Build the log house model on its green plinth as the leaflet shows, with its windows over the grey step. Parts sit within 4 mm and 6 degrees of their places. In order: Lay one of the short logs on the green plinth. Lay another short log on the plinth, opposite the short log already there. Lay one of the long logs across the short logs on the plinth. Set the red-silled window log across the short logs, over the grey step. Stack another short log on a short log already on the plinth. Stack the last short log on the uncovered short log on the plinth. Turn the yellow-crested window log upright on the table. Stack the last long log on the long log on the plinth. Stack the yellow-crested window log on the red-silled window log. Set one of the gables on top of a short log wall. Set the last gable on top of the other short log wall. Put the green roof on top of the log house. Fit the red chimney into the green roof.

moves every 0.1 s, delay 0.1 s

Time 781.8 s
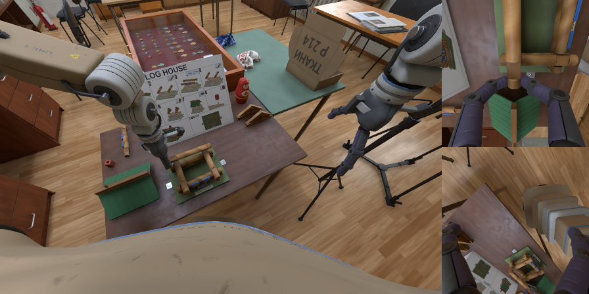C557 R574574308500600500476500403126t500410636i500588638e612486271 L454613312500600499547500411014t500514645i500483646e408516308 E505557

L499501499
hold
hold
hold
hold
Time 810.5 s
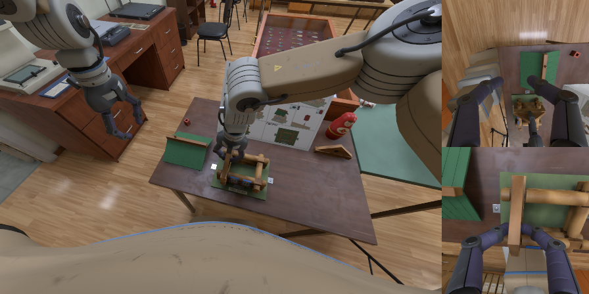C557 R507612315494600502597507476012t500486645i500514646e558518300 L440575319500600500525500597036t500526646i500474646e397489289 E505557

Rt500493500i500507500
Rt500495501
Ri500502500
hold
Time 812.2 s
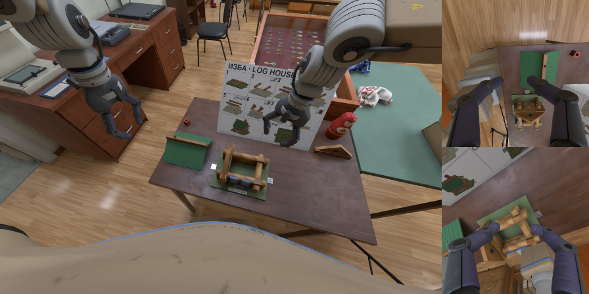C557 R549595326490600500566506426047t500468646i500532646e596508294 L440575319500600500525500597036t500526646i500474646e396489289 E505557

R565508508499522498500
R566509508499523498500
R564509506499522497500
R564509506499522497500
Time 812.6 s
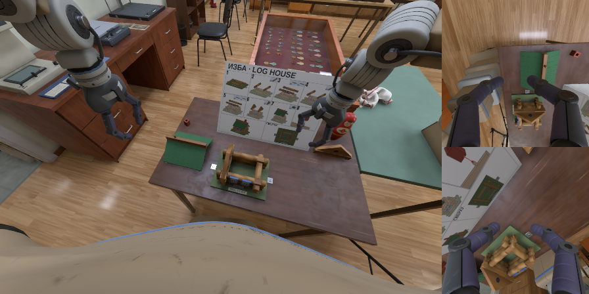C557 R577599331492600500538503407047t500468646i500532646e611512288 L440575319500600500525500597036t500526646i500474646e396489289 E505557

R564510506499524497500
R563512505500525496500
R558518504500525496500
R553523504500525496500
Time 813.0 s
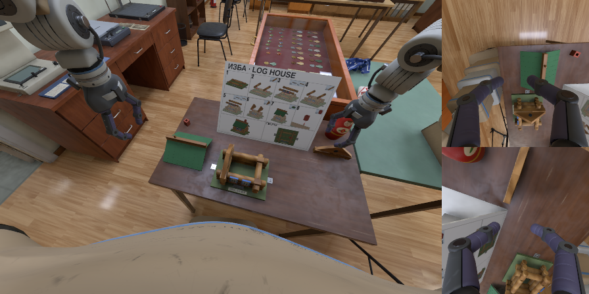C557 R605604334496600500503500400047t500468646i500532646e618517283 L440575319500600500525500597036t500526646i500474646e396489289 E505557

R533524503500518497500
R515521501500510498500
R503511500
R499503499501501499500
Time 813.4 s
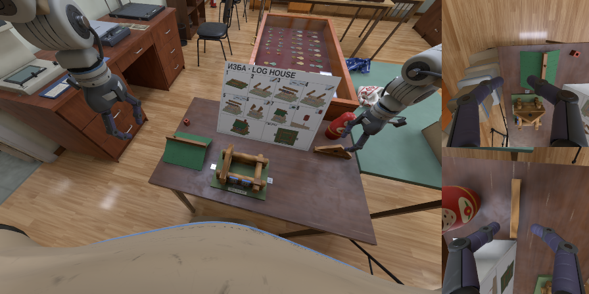C557 R621614335499600499476499403048t500468646i500532646e618524285 L440575319500600500525500597036t500526646i500474646e396489289 E505557

R498499499
hold
R499499499t500505500i500495500
R498505499
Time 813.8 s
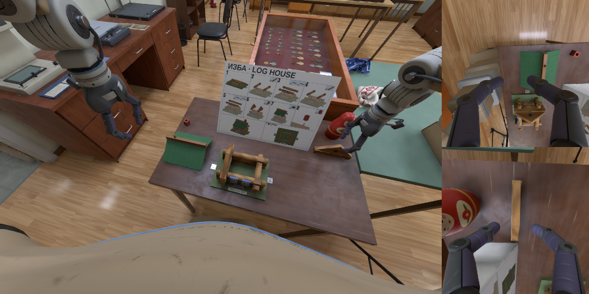C557 R621615336500600500475500403047t500468646i500532646e618525285 L440575319500600500525500597036t500526646i500474646e396489289 E505557

R497512499t500505500
R497517499t500505500i500496500
R498518499t500505500i500496500
R499517499t500505500i500496500
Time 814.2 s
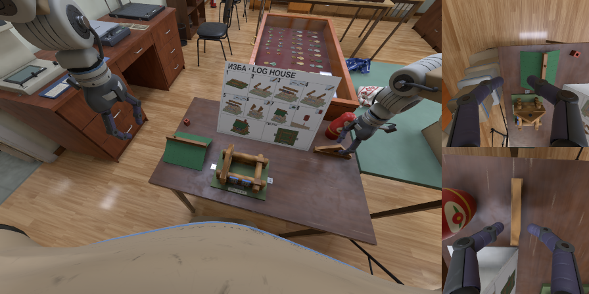C557 R620622336500600500475500403034t500475646i500526646e617528286 L440575319500600500525500597036t500526646i500474646e396489289 E505557

R499515498t500505500i500496500
R499511498t500505500i500496500
R499507498t500505500i500496500
R499503499t500505500i500496500
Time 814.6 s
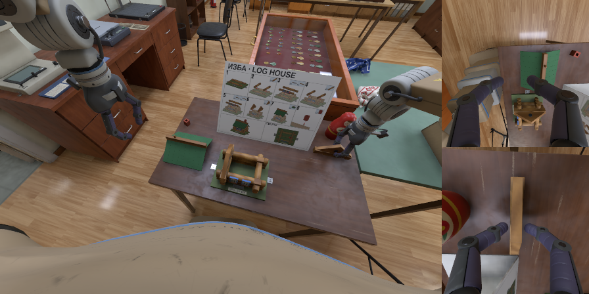C557 R620628336500600500475500403023t500481646i500521646e616533287 L440575318500600500525500597036t500526646i500474646e396489289 E505557

Rt500505500i500496500
Rt500505500i500496500
Rt500505500i500496500
Rt500505500i500496500
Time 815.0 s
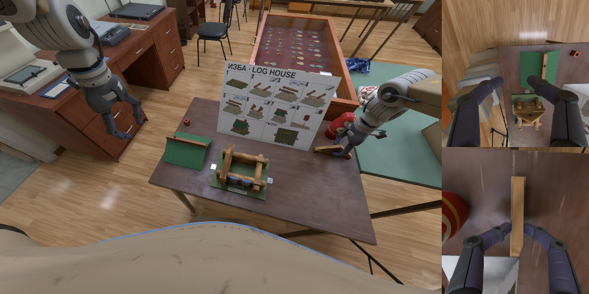C557 R620629336500600500475500403013t500487646i500517646e615533287 L440575319500600500525500597036t500526646i500474646e396489289 E505557

Rt500501500i500499500
Rt500505497i500492497
Rt500510495i500485494
Rt500512494i500481492
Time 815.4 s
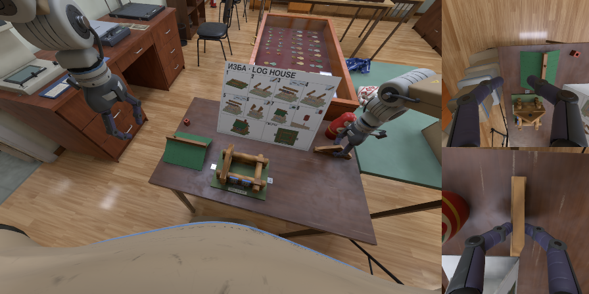C557 R620629336500600500475500403010t500489646i500516646e615533287 L440575319500600500525500597036t500526646i500474646e396489289 E505557

hold
R498498498t500512495i500481492
R497497498
hold
hold
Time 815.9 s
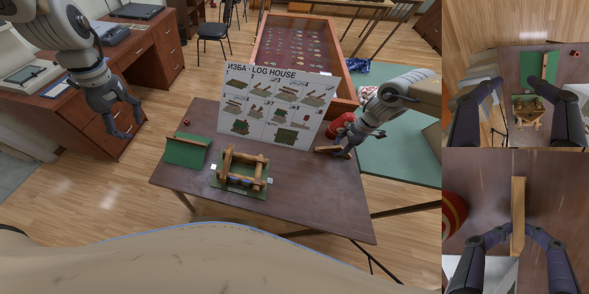C557 R620629336500600500475500403008t500490646i500515646e616533287 L440575318500600500525500597036t500526646i500474646e396489289 E505557

hold
R499491499
R497482497500497500500
R487471492499489501500e504478496
R476463487498479501500e506471495
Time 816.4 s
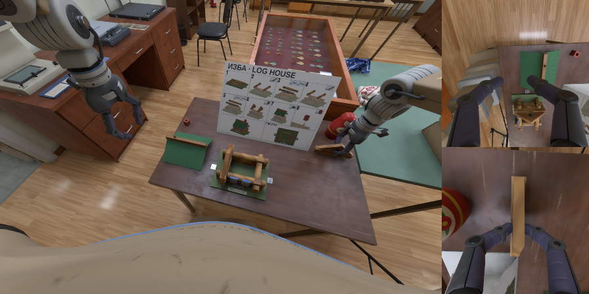C557 R619626336500600500477500403008t500490646i500515646e616531286 L440575318500600500525500597036t500526646i500474646e396489289 E505557

R462465483498473501500e503473495
R450470482498471502500e496477500
R444477482498472501500
R442481483498473501500
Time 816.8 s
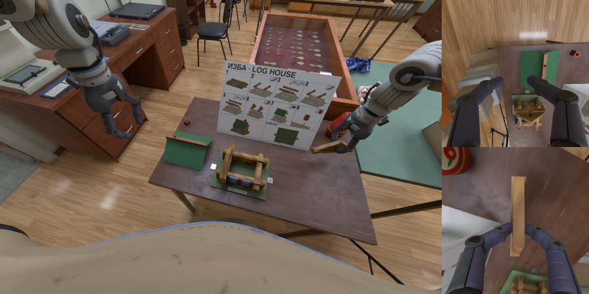C557 R604612329499600498513498401008t500490646i500515646e619519283 L440575319500600500525500597036t500526646i500474646e396489289 E505557

R442484483498474501500
R441485483499474501500
R440486483499474501500
R440487482499475501500
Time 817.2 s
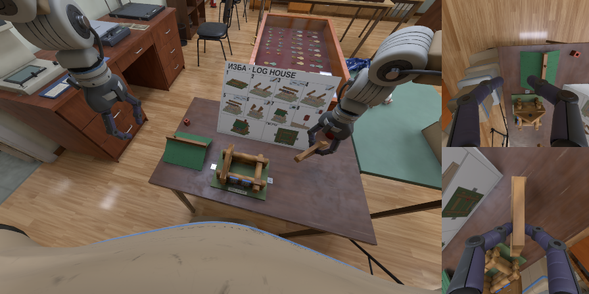C557 R580605322500600496551497414008t500490646i500515646e612513287 L440575319500600500525500597036t500526646i500474646e396489289 E505557

R440488482500474500500
R441489482501473500500e460488515
R443494481501472501500
R446499481501472500500
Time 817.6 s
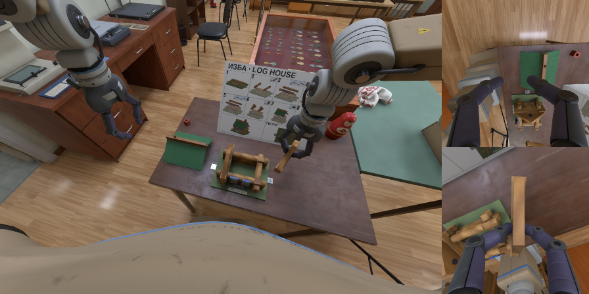C557 R554600315502600497580497440008t500490646i500515646e596508294 L440575319500600500525500597036t500526646i500474646e396489289 E505557

R458507485501476500500
R474514491501482500500
R489514495500490501500
R498510498
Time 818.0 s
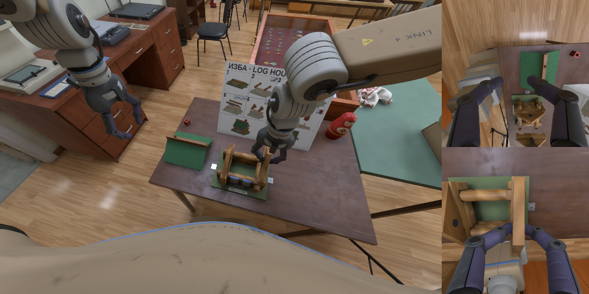C557 R536603309503600499596497472008t500490646i500515646e581509299 L440575319500600500525500597036t500526646i500474646e397489289 E505557

R501505498
R501501499501500500500
hold
hold
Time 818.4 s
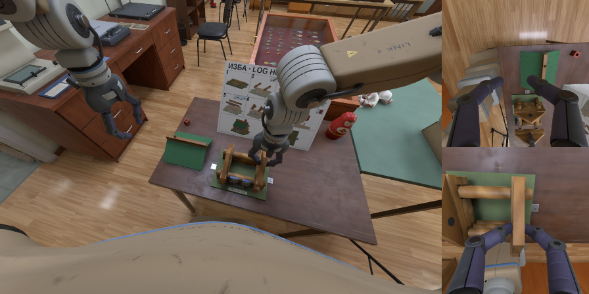C557 R535606308503600499597497475008t500490646i500515646e579511299 L440575319500600500525500597036t500526646i500474646e396489289 E505557

R501498499
hold
R502499499
R502499499
hold
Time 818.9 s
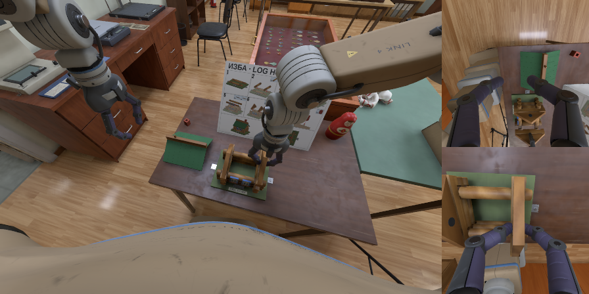C557 R535606309503600500597497475008t500490646i500515646e580511299 L440575319500600500525500597036t500526646i500474646e396489289 E505557

hold
R501503498
R501507498500500501500
R501508498
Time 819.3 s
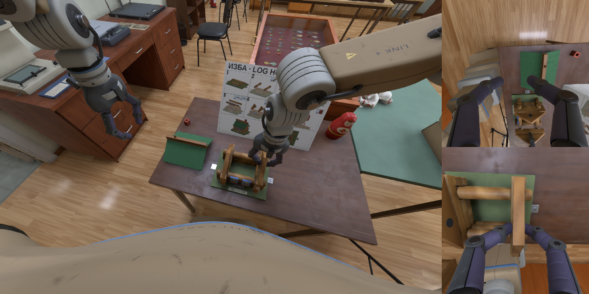C557 R535607308503600500597497475008t500490646i500515646e580512299 L440575319500600500525500597036t500526646i500474646e396489289 E505557

R502507498
R501506499
R501505499
R501504498
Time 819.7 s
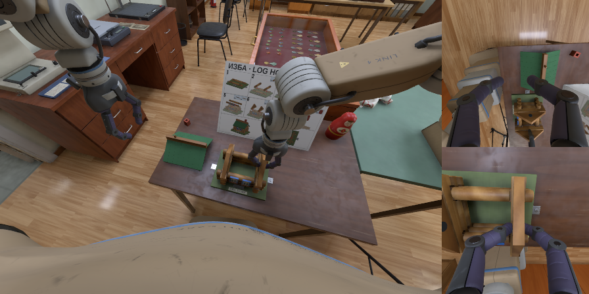C557 R535611308502600500597498475008t500490646i500515646e580515300 L440575319500600500525500597036t500526646i500474646e396489289 E505557

R500503499
R500501499
hold
hold
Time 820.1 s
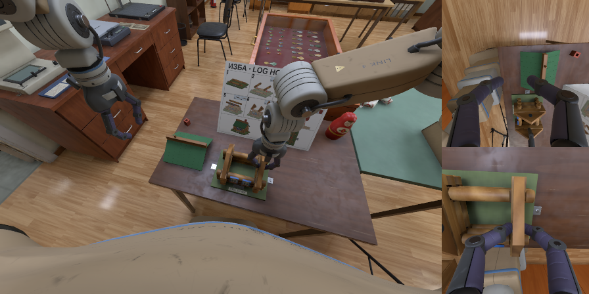C557 R535612308502600500597498475008t500490646i500515646e580516300 L440575319500600500525500597036t500526646i500474646e396489289 E505557

Rt500509496i500486494
Rt500503499i500495498
Rt500499500i500501500
Rt500497500i500503500
Rt500495500i500505500
Rt500488500i500509500
Rt500491500i500505500
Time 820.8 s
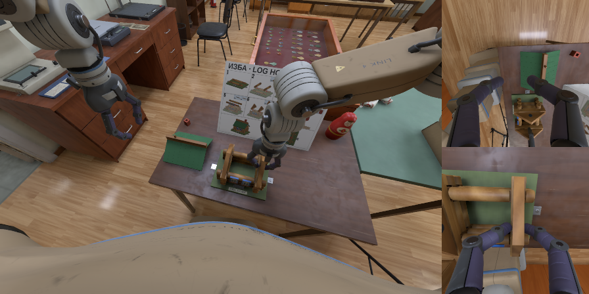C557 R535612308502600500597498475018t500485646i500519646e580516300 L440575319500600500525500597036t500526646i500474646e396489289 E505557

Ri500501500
Ri500499500
hold
hold
R501492499 L506503502t500506500i500494500
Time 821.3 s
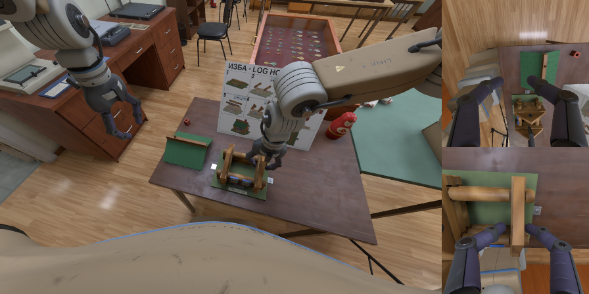C557 R535612308502600500597498475028t500477646i500522646e580516300 L440575319500600500525500597036t500526646i500474646e396489289 E505557

R501483499 L511508507
R503470499 L519516513t500505500
R506461499500502500500 L526523518
R517459499499506500500 L530527520
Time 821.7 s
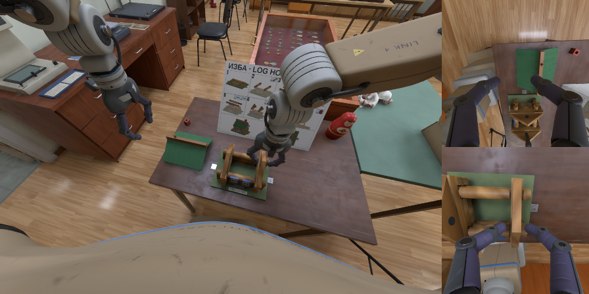C557 R536603308502600500597498475028t500477646i500522646e581511299 L445580323500600499525501597047t500532646i500469646e401491294 E505557

R530461499499509501500e528469482 L532529521
R539466498499510501500e534469477 L532531521
R543471498499511500500e536478476 L529532519
R545474498500511500500 L525535517
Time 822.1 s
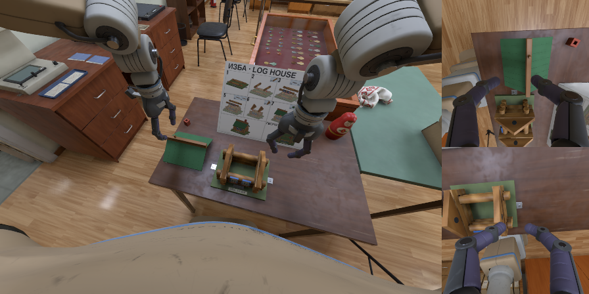C557 R549588308501600499593499462028t500477646i500522646e593498291 L458594333500600499525501597048t500533646i500468646e416499304 E505557

R545476498500510500500e534486473 L519534514
R544477498500510500500e529485472 L512527508
R540479498500509500500e525489474 L504519502
R529485497500507499500 L500509500
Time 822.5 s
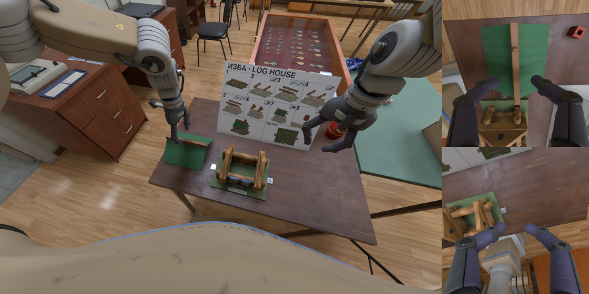C557 R568578308499600500586500448028t500477646i500522646e609492279 L465608338500600499525501597048t500533646i500468646e426510310 E505557

R519489498500504499500
R509494499500502499500 L499499499
hold
hold
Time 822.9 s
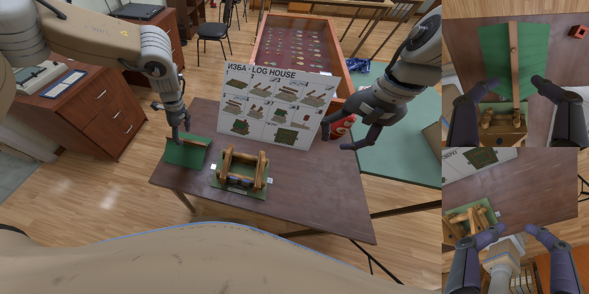C557 R576575308500600500582500443028t500477646i500522646e615490273 L465609338500600500525500597048t500533646i500468646e427511310 E505557

hold
hold
hold
R498499499 L498498498
R497499499
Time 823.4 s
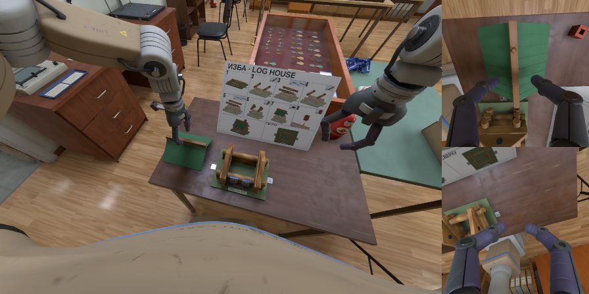C557 R575575308500600500582500443028t500477646i500522646e614490273 L465609338500600500525500597048t500533646i500468646e426511310 E505557

hold
hold
hold
L500506499t500495500i500505500
L500513499
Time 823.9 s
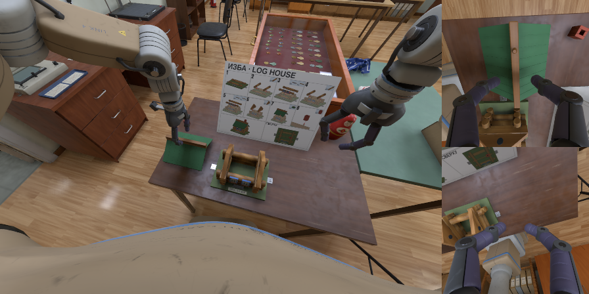C557 R575575308500600500582500443028t500477646i500522646e614490273 L465609338500600500525500597048t500533646i500468646e426511310 E505557

L499515499t500495500i500505500
L499514499t500495500i500505500
L499511498t500496500i500505500
L499508499t500495500i500505500
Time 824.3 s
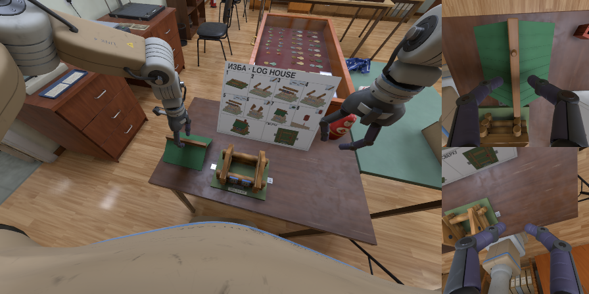C557 R575575308500600500582500443028t500477646i500522646e614490273 L465616338500600500525500597036t500526646i500474646e427516311 E505557

L499504499t500496500i500505500
Lt500496500i500505500
Lt500496500i500505500
Lt500496500i500505500
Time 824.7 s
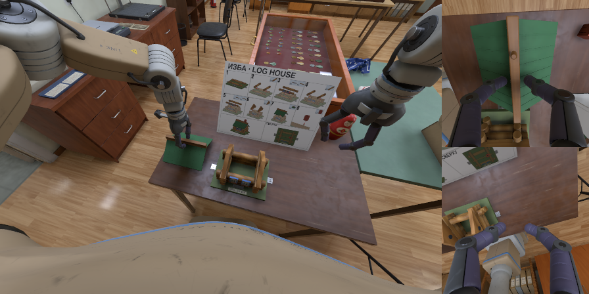C557 R575575308500600500582500443028t500477646i500522646e614490273 L465618338500600500525500597024t500521646i500480646e427517312 E505557

Lt500496500i500505500
Lt500496500i500505500
Lt500496500i500505500
Lt500496500i500505500
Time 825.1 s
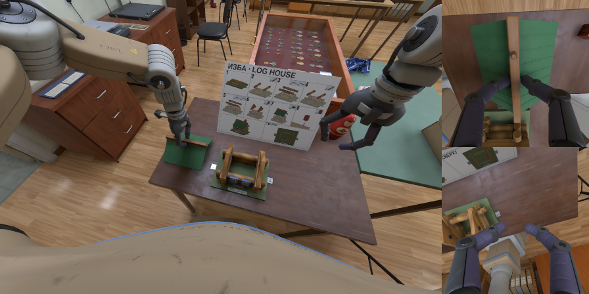C557 R575575308500600500582500443028t500477646i500522646e614490273 L465618338500600500525500597014t500516646i500486647e427517312 E505557

L500498499t500498499i500505498
L500491498t500491496i500515493
L500482498500504500500t500484492i500525487
L500474496501517500500t500481491i500526486
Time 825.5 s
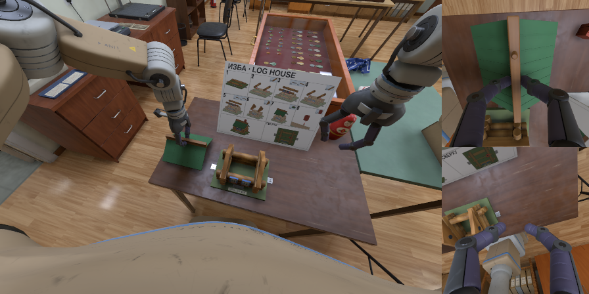C557 R575575308500600500582500443028t500477646i500522646e614490273 L465616338500600500525500597009t500514646i500488646e427516311 E505557

L500470494501531500500i500526486
L501471491501540499500
L502472490501544499500
L503472489501545499500
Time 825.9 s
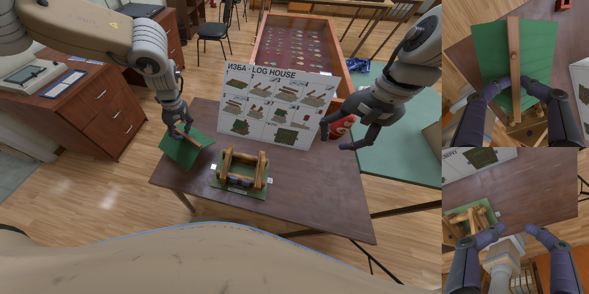C557 R575575308500600500582500443028t500477646i500522646e614490273 L466604336501600502567498574008t500513645i500489646e425507309 E505557

L503471488501546499500
L504471486501546499500
L504473486501545500500
L504473485501545500500
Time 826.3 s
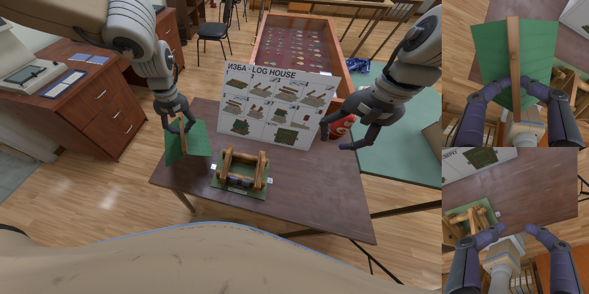C557 R575575308500600500582500443028t500477646i500522646e614490273 L468592331503600502599496515008t500513645i500489646e424496304 E505557

L504473485501545499500
L503474485501545499500
L503476484501546500500
L503479483501545501500
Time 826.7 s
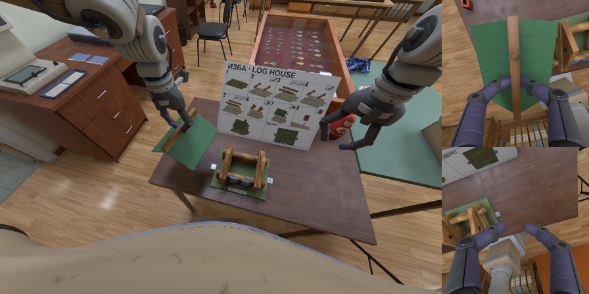C557 R575575308500600500582500443028t500477646i500522646e614490273 L470581325505600502586496449008t500513645i500489646e423486298 E505557

L504482483501544502500
L504486484500543503500
L503489485500541503500
L501492488500531502500
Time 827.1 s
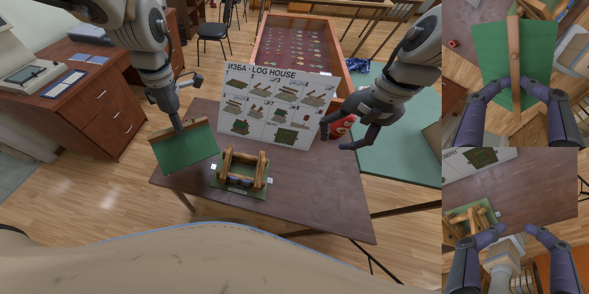C557 R575575308500600500582500443028t500477646i500522646e614490274 L472574318502600500536499407008t500513645i500489646e425479292 E505557

L500495491500520502500
L500497495500511501500
hold
hold
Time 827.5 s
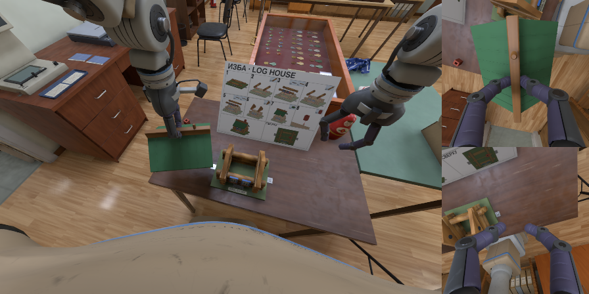C557 R575575308500600500582500443028t500477646i500522646e614490274 L472573315500600500509500400008t500513645i500489646e427476290 E505557

hold
hold
B500497491
B500493475
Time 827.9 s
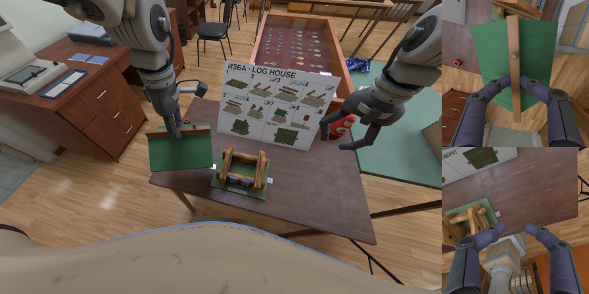C557 R575575308500600500582500443028t500477646i500522646e614490274 L472573315500600500510500400008t500513645i500489646e427476290 E505557

B500489458
B500486446
B500483438
B499482435
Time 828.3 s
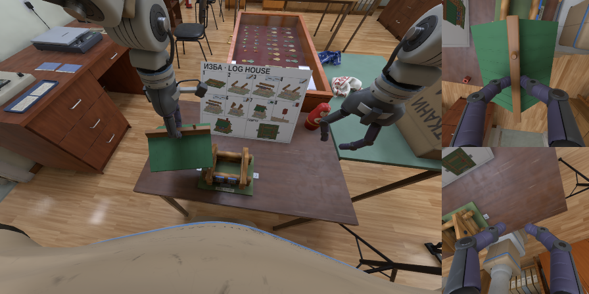C557 R575575308500600500582500443028t500477646i500522646e612490276 L472573315500600500510500400008t500513645i500489646e425476288 E505557

B499483437
B500486446
B500489459
B500493474
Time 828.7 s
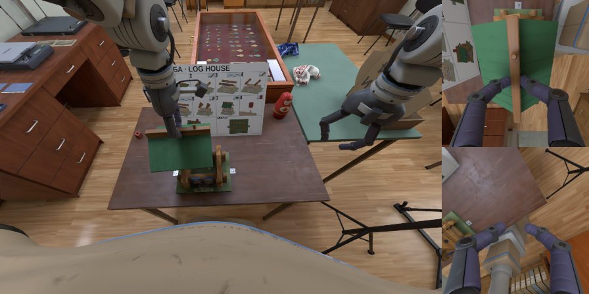C557 R575575308500600500582500443028t500477646i500522646e612490275 L472573315500600500510500400008t500513645i500489646e425476289 E505557

hold
hold
hold
hold
